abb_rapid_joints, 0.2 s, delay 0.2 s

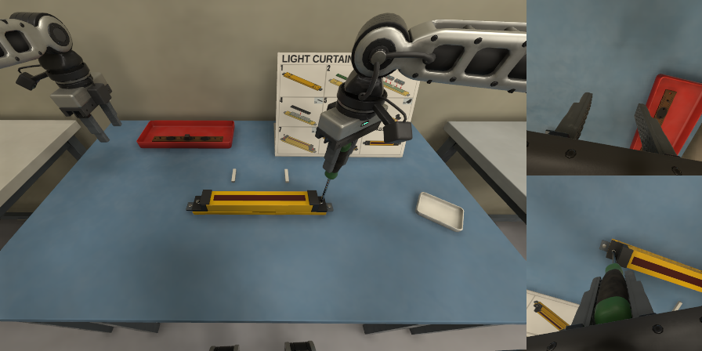R joints 101 45 -97 111 -83 88 36, 407 -165 171, 0 0 -100, -50 87 0, 29. L joints 100 42 -110 53 104 -84 -83, 570 377 151, 1 0 -100, 100 -5 1, 57. Torso joints 455. Base. Head -2 49. Camera 118 -3 465, 66 -3 -75, -4 -100 0
T_ROB_R: MoveAbsJ [100.7,45.1,-96.9,111.4,-82.7,87.9,35.6], vmax, fine, tool0;
T_ROB_R: g_MoveTo 28.8;
T_ROB_L: MoveAbsJ [100.5,41.6,-110.3,53.2,104.3,-83.8,-83.1], vmax, fine, tool0;
T_ROB_L: g_MoveTo 56.6;
Set_torso [454.8];
Set_base [0.0,0.0,0.0];
Set_head [-2.4,48.7];

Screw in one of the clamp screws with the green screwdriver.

T_ROB_R: MoveAbsJ [102.3,45.2,-99.2,111.3,-82.1,86.7,89.2], vmax, fine, tool0;
T_ROB_R: g_MoveTo 19.2;
T_ROB_L: MoveAbsJ [100.5,41.5,-110.3,53.1,104.4,-83.9,-83.2], vmax, fine, tool0;
Set_base [-0.1,0.0,0.0];
